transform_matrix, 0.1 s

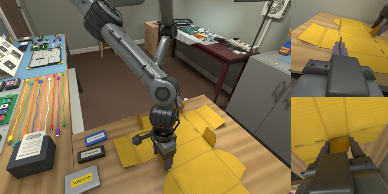R 627 -134 893, 11 -1 -99, 99 -11 11, 64. L 446 118 893, 97 -10 -20, -10 -99 1, 7. Base. Camera 847 -343 1437, -66 40 -64, 53 85 0
right matrix: 0.110 0.988 0.111 0.627 0.994 -0.109 -0.012 -0.134 0.000 0.112 -0.994 0.893; gripper: 0.064
left matrix: 0.198 -0.104 0.975 0.446 -0.015 -0.995 -0.103 0.118 0.980 0.006 -0.198 0.893; gripper: 0.007
base: 0.000 0.000 0.000

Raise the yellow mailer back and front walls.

right matrix: 0.101 0.983 0.153 0.620 0.995 -0.099 -0.021 -0.132 -0.005 0.155 -0.988 0.890; gripper: 0.056
left matrix: 0.198 -0.102 0.975 0.445 -0.017 -0.995 -0.101 0.118 0.980 0.003 -0.199 0.893; gripper: 0.004
